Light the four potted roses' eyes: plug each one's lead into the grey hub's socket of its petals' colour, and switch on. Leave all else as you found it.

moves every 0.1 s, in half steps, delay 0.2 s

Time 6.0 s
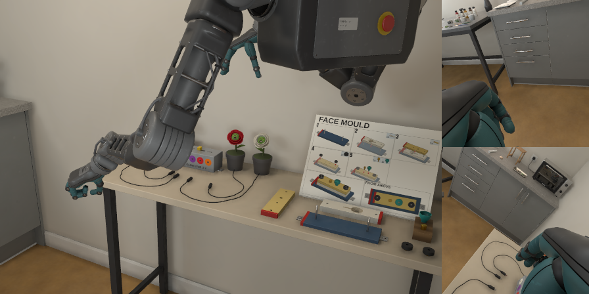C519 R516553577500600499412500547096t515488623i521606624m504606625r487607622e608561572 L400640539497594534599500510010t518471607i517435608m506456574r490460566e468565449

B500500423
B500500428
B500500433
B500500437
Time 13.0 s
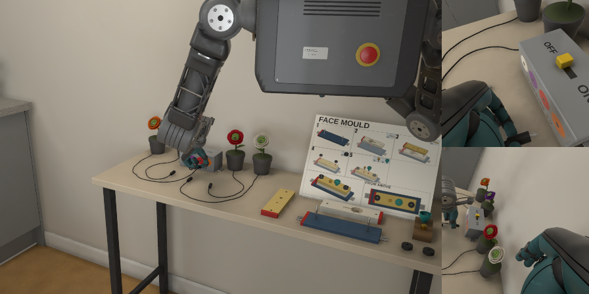C519 R570568586500600499451500587096t515488623i521606624m504606625r487607622e645575532 L481655627544589514584466458001t517465606i519443608m506455563r490457555e471583521

L516500527497490500500t501493497
L513500522
L511500518500498500500
L508500515
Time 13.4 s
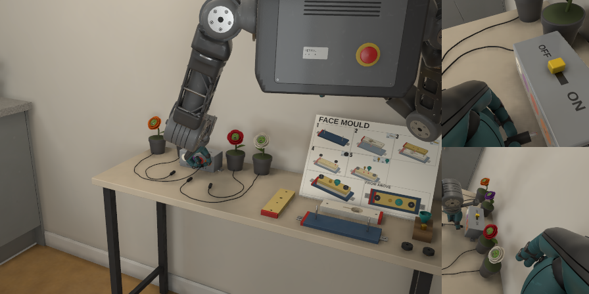C519 R570568586500600500451500587096t515488623i521606624m504606625r487607622e645575532 L484655631543589516586465464001t517465606i519443608m506455563r490457555e475584526

L505500510
hold
Lt503493497i501507497
Lt504486492i503513492m500500501r500500501
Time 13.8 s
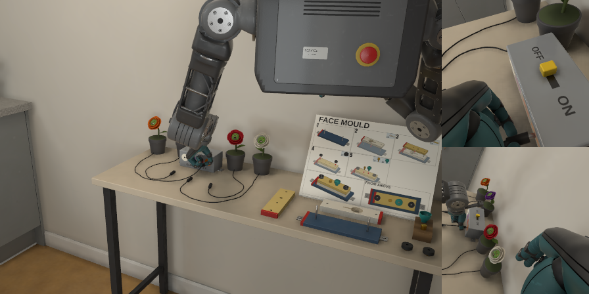C519 R570568586500600499451501587096t515488623i521606624m504606625r487607622e645575532 L484656634542589516587465465001t516465606i519443608m506455563r490457555e477583529

Lt505478486i504520486
L509496511t505477485i505520485
L511492518t505476485i505521485
L514490523t505477485m500500499
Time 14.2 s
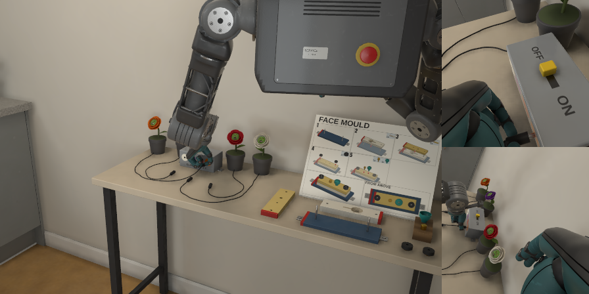C519 R570568586500600499451501587096t515488623i521606624m504606625r487607622e645575532 L485656634542589516587465465000t516464605i519444607m506455563r490457556e477583529

L517488526r500500499
L522486530
L525484535
L526486531
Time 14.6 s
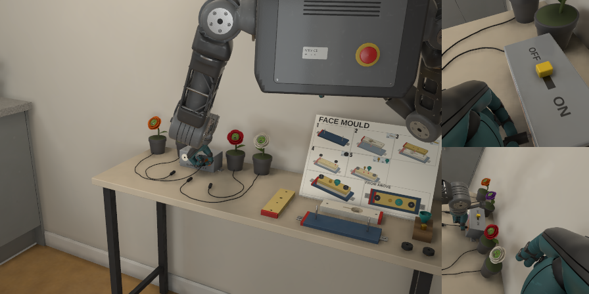C519 R570568586500600499451501587096t515488623i521606624m504606625r487607622e645575532 L485656635542590515587465465000t515464605i519444608m506455563r490457556e478583530

L527486524
L519490517e497498503
L510496509
L501498501
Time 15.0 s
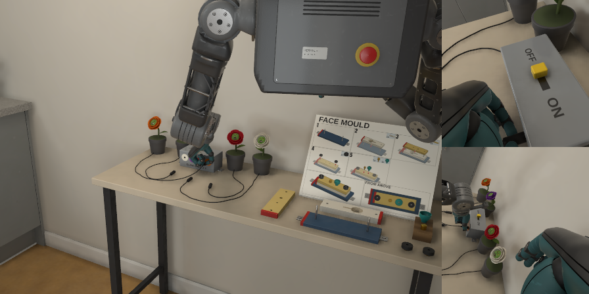C519 R569568585500600499451501587096t515488623i521606624m504606625r487607622e645575532 L486655636541590515587465466000t514463605i518443608m506455563r490457555e479583532

L496500496
L494500495
hold
hold
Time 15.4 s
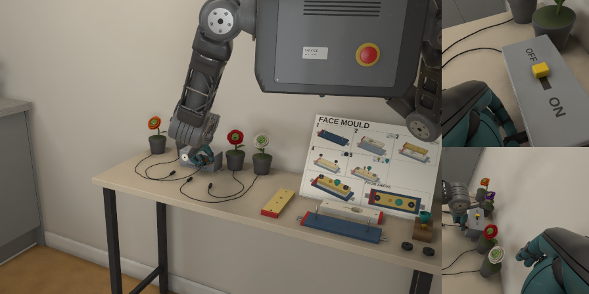C519 R570568586500600499451500587096t515488623i521606624m504606625r487607622e645575532 L486655635543589516587465465000t516463606i518443608m506455563r490457555e477583530

Lt504480486i505520486
Lt502490495i502510495
Lt500501500i500500501
Lt500503500i500498500
Lt500504501i499496499
Lt501507500i499492499m500501504r500501503
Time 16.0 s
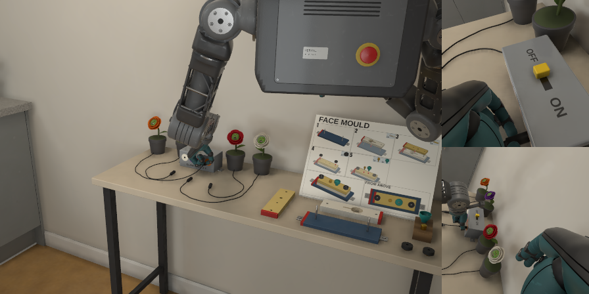C519 R570568586500600500451500587096t515488623i521606624m504606625r487607622e645575532 L486655635543589516587465464000t516464606i519443609m506455563r490457555e476583530

Lt501507500m500502507r500502506
Lt501503500m500501508r500503507
Lt501499500i500499500m500500506r500501506
L494488497m500499504r500500504
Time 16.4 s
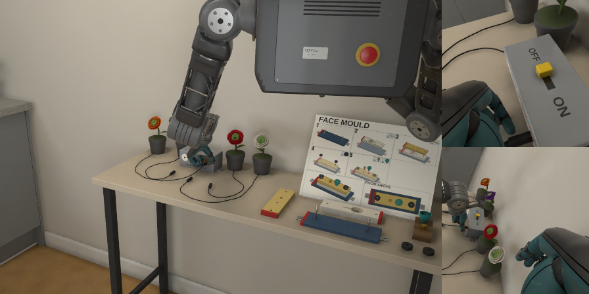C519 R570568586500600499451500587096t515488623i521606624m504606625r487607622e645575532 L485655635542589516587465465011t517472607i518435608m506457566r490458559e476583529

L487472494i500501500m500500503r500500503
L483464483502498504500m500500502
L488464471503494508500
L500478449505490515500
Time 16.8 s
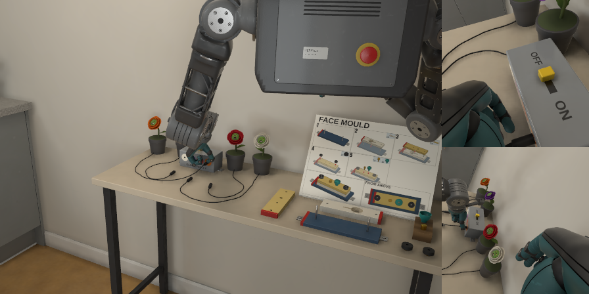C519 R570568586500600499451500587096t515488623i521606624m504606625r487607622e645575532 L484653634542589516587465465011t518471607i517434608m506457573r490460565e475583528

L512492433508486521500
L521500419508484524500e510512426
L522500415510482525500e513510426
L521502419510482525500e519508431
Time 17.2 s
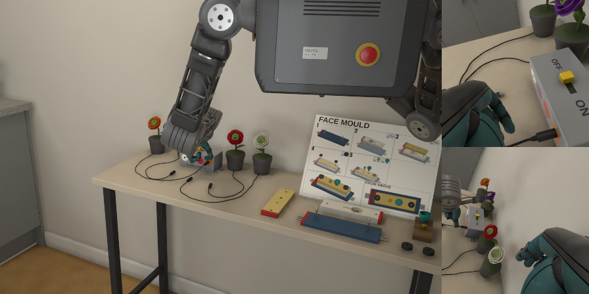C519 R570568586500600499451500587096t515488623i521606624m504606625r487607622e645575532 L483647624531592522592476470010t518471607i517435608m506457574r490460566e474585516

L520510424510484522500e522504439
L518522435507490517500e517500451
L513534447503494508500e511500464
L508538458502498504500
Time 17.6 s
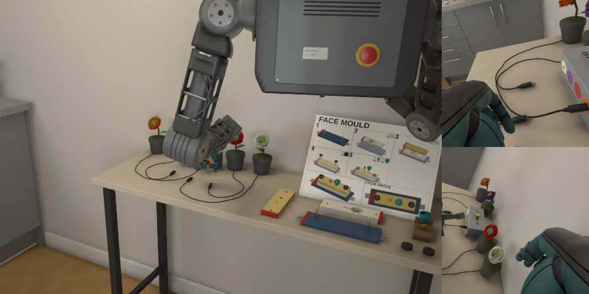C519 R570568586500600499451500587096t515488623i521606624m504606625r487607622e645575532 L487649605509594533598497482010t518471607i517435608m506457574r490460566e478587499

L505534470
L505524483
hold
hold
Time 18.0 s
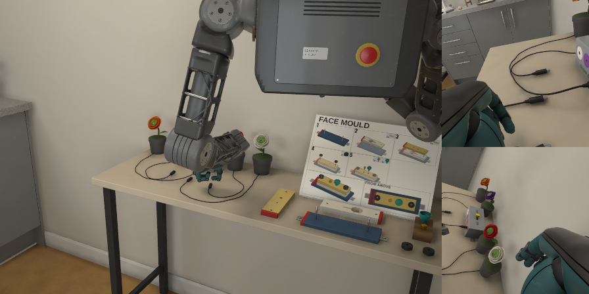C519 R570568586500600499451501587096t515488623i521606624m504606625r487607622e645576532 L489655597506594534599500483010t518471607i517435608m506457574r490460566e479587495

hold
L501510514
L503520527500498500500
L504526528
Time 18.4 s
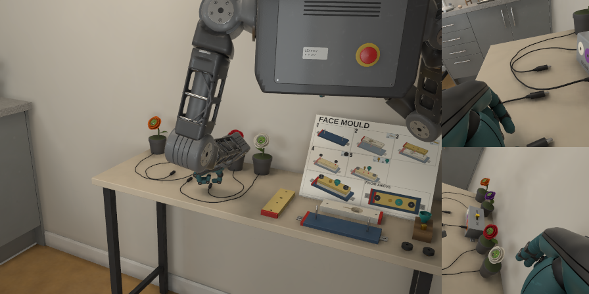C519 R570568586500600499451500587096t515488623i521606624m504606625r487607622e645576532 L489657597506594534599500483010t518471607i517435608m506457574r490460566e479587495

L505528518
L502528507
L500524503
L500514500
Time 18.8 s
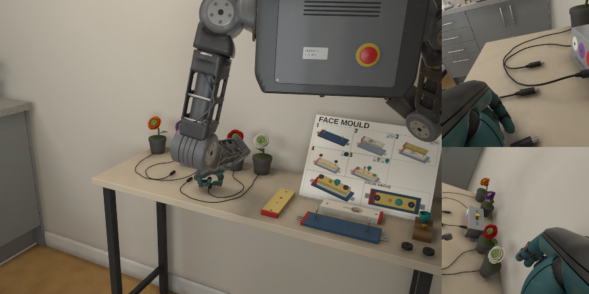C519 R570568586500600500451500587096t515488623i521606624m504606625r487607622e645576532 L490662602506594534599500484010t518471607i517435608m506457574r490460566e482588500

hold
Lt500496500i501505500
hold
hold
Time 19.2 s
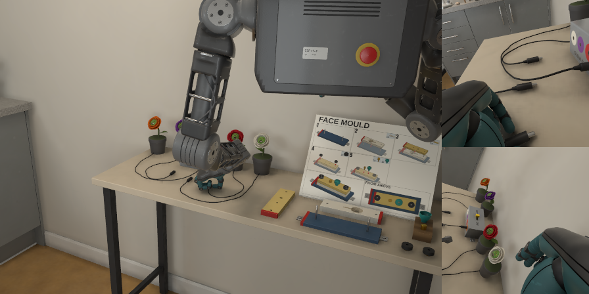C519 R570568586500600500451500587096t515488623i521606624m504606625r487607622e645575532 L490665602506594534599500484010t518471606i518435608m506457574r490460566e483588501

Lt499498501i500504501
hold
Lt499502500i499500500
Lt500493496i501507495m500500499r500500499
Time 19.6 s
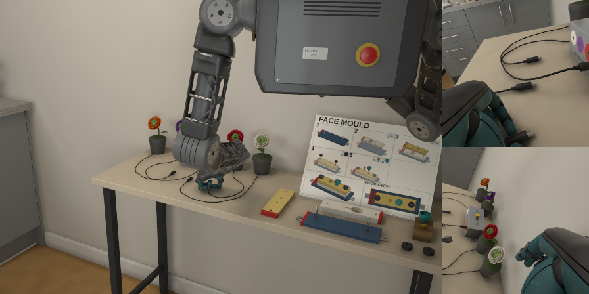C519 R570568586500600499451500587096t515488623i521606624m504606625r487607622e645576532 L490665602506594534599500484003t518467606i519441608m506457574r490460566e483588501

L500506497t502485492i503514491m500500497r500500497
Lt502481490i504517489
Lt502484491i503516491m500500497r500500497
L499492499t501484491m500500497r500500497
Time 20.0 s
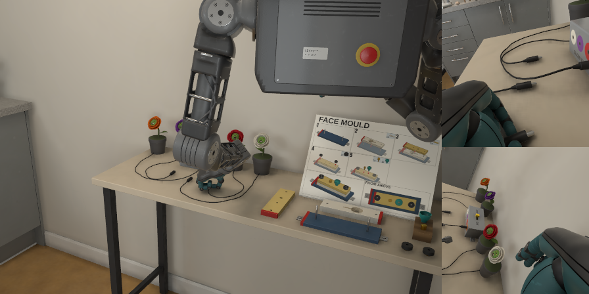C519 R570568586500600499451500587096t515488623i521606624m504606625r487607622e645576532 L490665602506594534599500484000t518464605i519443606m506457572r490460564e483588501

L499472499t501485492i503515492m500500497
L496450502499502499500t501487493i502513492m500500497r500500497e481496491
L492434509498504496500t501492496i501510495m500500497e474494493
L483438525497508492500t500497498i500505498m500500497r500499497e469492505
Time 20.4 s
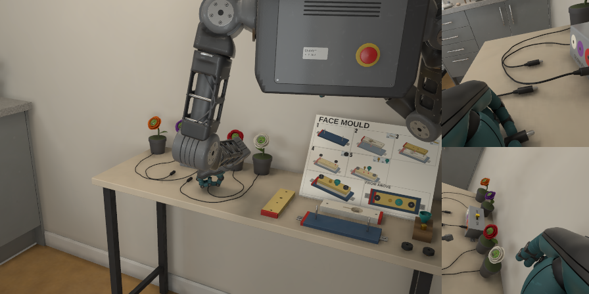C519 R570568586500600499451500587096t515488623i521606624m504606625r487607622e645576532 L490659602506594533599499483000t518464605i519443607m506457568r490460560e482588500

L473462545493516483500t501498499i501504499m500500497r500499497
L464484562490522478500i501503498m500500497
L458494568490524475500i501504498m500499498r500499499
L461500565490522475500t500496498r500498499
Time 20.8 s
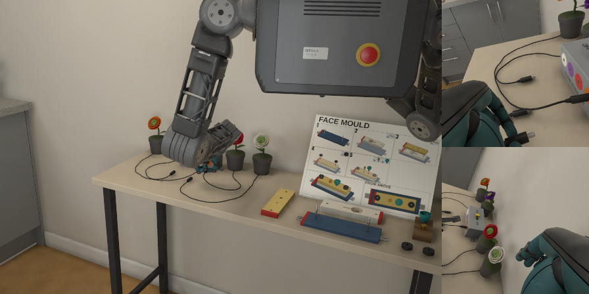C519 R570568586500600500451500587096t515488623i521606624m504606625r487607622e645575532 L485650611520594528596488473001t518465606i519443608m507456564r490459556e474586504

L464502562492520476500i501505497m500499499
L466506559493518481500t500495497i501506497
L470512551495514485500t501494497
L477520541498508490500t501493497i501507496
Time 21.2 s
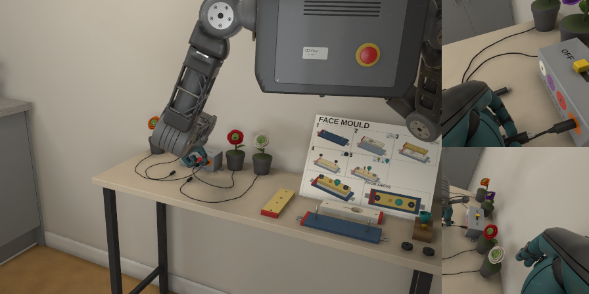C519 R570568586500600500451500587096t515488623i521606624m504606625r487607622e645575532 L477651624539590517587470460001t518465606i519443607m506455562r490457555e467583517

L482526529
L488522519t501491497i501509496
Lt501494498i501506498
Lt501497499i501504499
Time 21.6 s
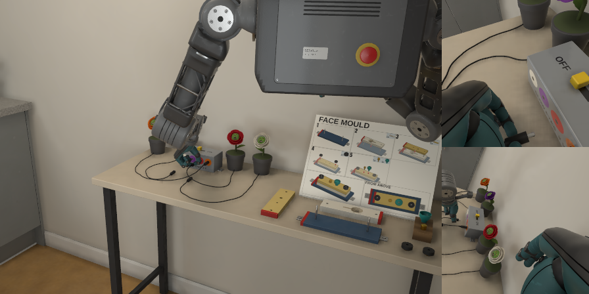C519 R570568586500600500451500587096t515488623i521606624m504606625r487607622e645575532 L473655631544589515584466458001t518465606i519444607m506455562r490457555e467581523

Lm500500501r500500501
Lt500497499i500503498m500500502r500500502
Lt500497499m500500503r500501502
L505500510499498501500r500501502
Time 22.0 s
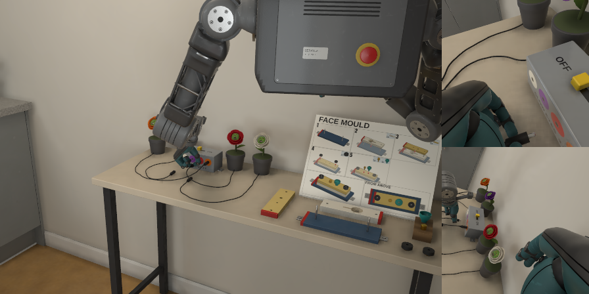C519 R570568586500600499451500587096t515488623i521606624m504606625r487607622e645575532 L473656631544589515584466458001t518466606i519443608m506455563r490457556e467581525

L513500525497494500500m500501502
L516498530499492499500r500500501
L516498525
L511500518
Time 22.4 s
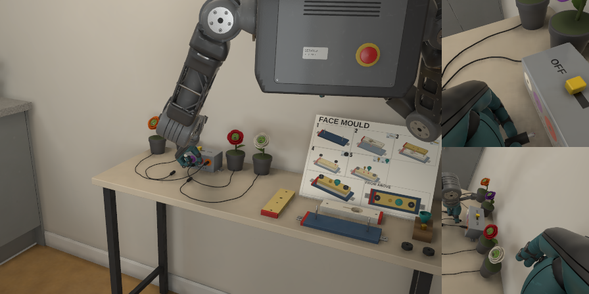C519 R570568586500600499451500587096t515488623i521606624m504606625r487607622e645575532 L475655635543589515585465461001t518466606i518443608m507456566r490458558e469581528

L509500516
L506498514
L505500507
L503498505501500501500t502496498i501505498m500499500
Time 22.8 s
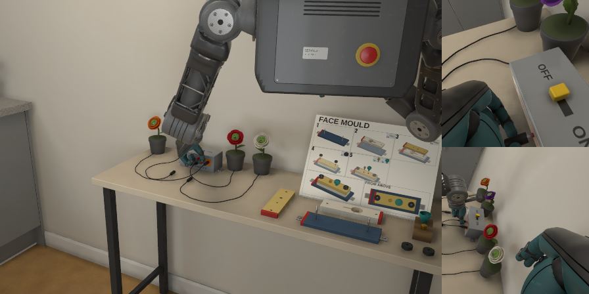C519 R570568586500600499451500587096t515488623i521606624m504606625r487607622e645575532 L477656638543589516586465462001t517466606i518443608m507456566r490458559e472581532

L504498504t502494497i501506497m500499499r500500499
L504498504t502489495i502510494
Lt503483491i503516490
Lt504477486i505521485m500500499
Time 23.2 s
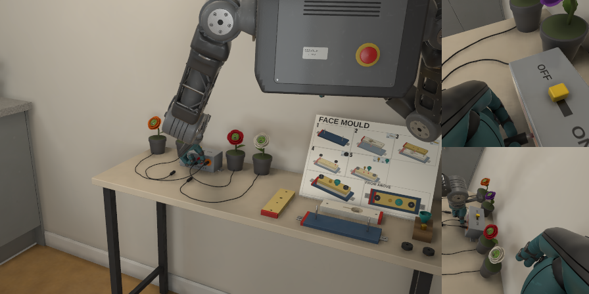C519 R570568586500600499451500587096t515488623i521606624m504606625r487607622e645575532 L477656638542589516586466462001t517465606i519443608m507456565r490458558e473581533

Lt504477485r500499499
L506496511i505522484m500500498e496496510
L509492516r500499498
L513490522
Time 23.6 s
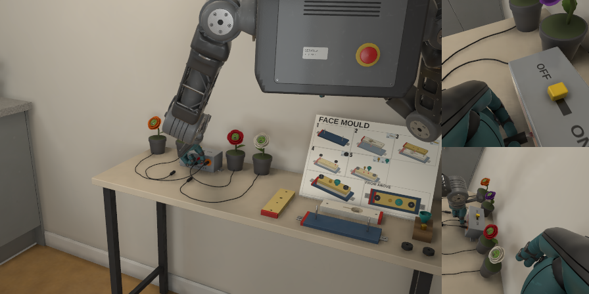C519 R570568586500600499451501587096t515488623i521606624m504606625r487607622e645575532 L477656638542589516586466462000t517464606i519444608m507455564r490457557e473581533

L517488526
L522486530501500499500
L525484533
L529484531
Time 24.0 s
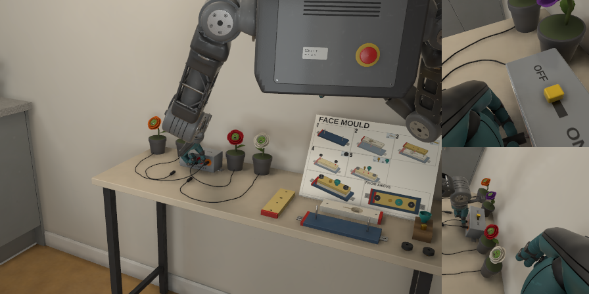C519 R570568586500600499451501587096t515488623i521606624m504606625r487607622e645576532 L477655639542590515586466463000t515464606i518444608m507455563r490457556e473580535

L528488522
L519492514
L510496506
L501500499
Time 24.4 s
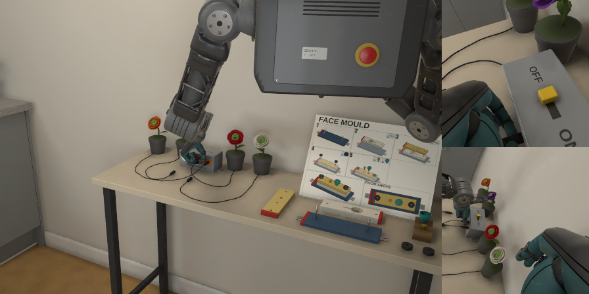C519 R569568586500600499451501587096t515488623i521606624m504606625r487607622e645576532 L479655640541590515587466463000t514463605i518443608m507455563r490457556e474580536

L495502493
L494502492
hold
hold
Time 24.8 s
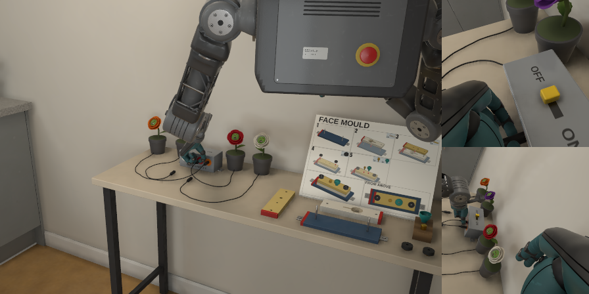C519 R570568586500600500451500587096t515488623i521606624m504606625r487607622e645575532 L478655640543589516586466462000t516463606i518443608m507455563r490457556e473580534

Lt504480486i505520485
Lt501490494i502510494
Lt500501500i500500501
Lt500502500i500498500
Lt500504501i499496499
Lt500508500i499491499m500501504r500502503
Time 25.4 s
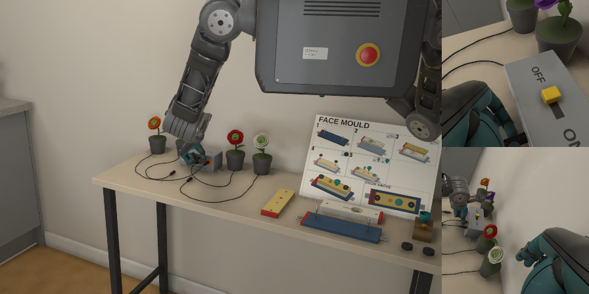C519 R570568586500600500451500587096t515488623i521606624m504606625r487607622e645576532 L478655640542589516586466462001t517465606i518443609m507455563r490457556e473580534

Lt500508500i499492499m500500506r500501505
Lt501503500i500496500m500500506r500501505
Lt501499500m500500506r500501506
L494486497i500501500m500501505r500501505
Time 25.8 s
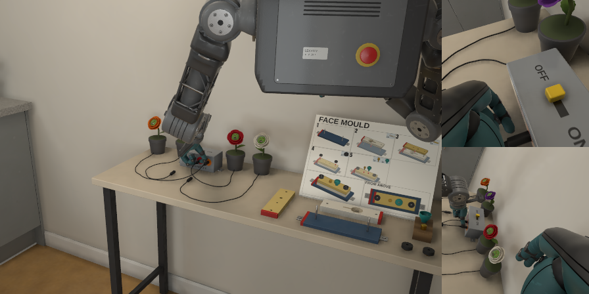C519 R570568586500600499451500587096t515488623i521606624m504606625r487607622e645576532 L477655639542589516586466462014t517474607i517434608m507456568r490458560e472581533

L484468494r500501504
L472462489502500504500m500500502
L462466482506498511500
L456478477510496519500
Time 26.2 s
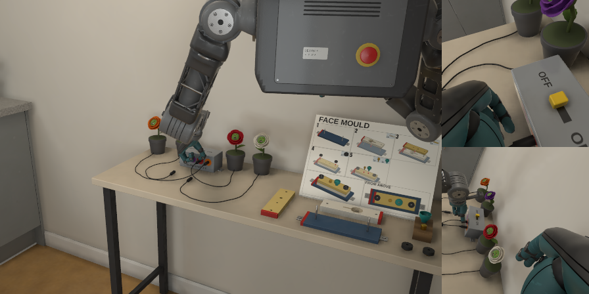C519 R570568586500600499451500587096t515488623i521606624m504606625r487607622e645576532 L475651638542589516586466462011t518472607i517435608m507457573r490459565e471580532

L450492472513496525500
L446502470514496529500
L444508469514496529500
L447518472513496522500e484498467
